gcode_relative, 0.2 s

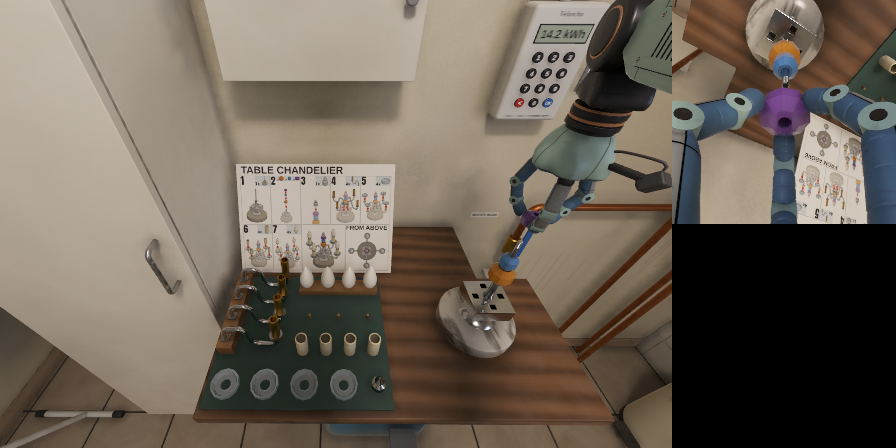R 421 -121 339, 0 0 -100, 0 100 0, 33, tips 0 -25 146, 21 12 147, -21 12 146. Base. Head 0 41. Camera 60 210 636, 75 0 -66, 0 -100 0

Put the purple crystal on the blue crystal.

G91 G1 X0.0 Y0.5 Z-4.1 A0.0 B0.0 C0.0 S17.2
